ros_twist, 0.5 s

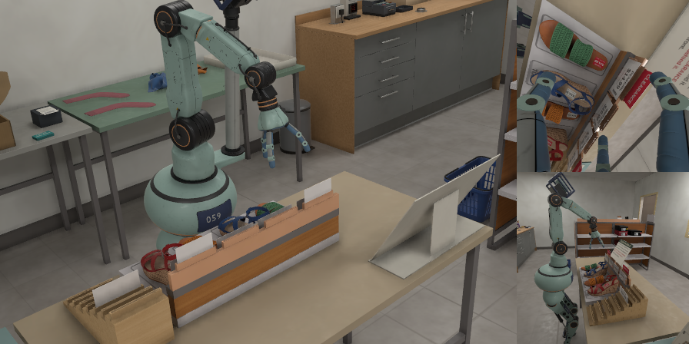R 338 87 298, 25 5 -97, 97 -1 25, 142, tips 0 -82 147, 71 41 147, -70 41 147. Base. Camera 1659 -1024 1049, -72 55 -42, 63 77 -6

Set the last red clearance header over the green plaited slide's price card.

twist: {linear: {x: -0.005, y: 0.000, z: 0.000}, angular: {x: 0.01, y: -0.01, z: -0.01}}
gripper: {position: 0.142}
thumb: {thumb_x: 0.000, thumb_y: 0.000, thumb_z: 0.000}
index: {index_x: 0.000, index_y: 0.000, index_z: 0.000}
middle: {middle_x: 0.000, middle_y: 0.000, middle_z: 0.000}
cmd_vel: {linear: {x: 0.000, y: 0.000}, angular: {z: 0.000}}
